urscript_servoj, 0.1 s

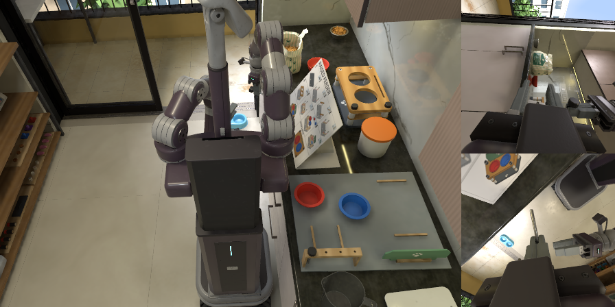R joints -5 24 24 94 -1 39 126, 460 -155 153, 0 -1 -100, -86 50 0, 4. L joints -30 64 46 85 1 -105 82, 465 -42 49, 87 -49 0, -7 -12 99, 36. Torso joints 766. Base. Camera -829 -28 1260, 64 1 -77, -4 -100 -4
servoj([-0.0915, 0.4111, 0.4180, 1.6379, -0.0173, 0.6763, 2.2019]) # right
rq_move(243) # right
servoj([-0.5232, 1.1243, 0.8081, 1.4755, 0.0094, -1.8398, 1.4325]) # left
rq_move(158) # left
set_torso([0.766])
set_base([0.000, 0.000, 0.0000])

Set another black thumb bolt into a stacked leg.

servoj([-0.1542, 0.5289, 0.4126, 1.5349, -0.0126, 0.6591, 2.2485]) # right
rq_move(254) # right
servoj([-0.5239, 1.1250, 0.8089, 1.4750, 0.0094, -1.8420, 1.4322]) # left
set_base([0.000, 0.000, -0.0001])
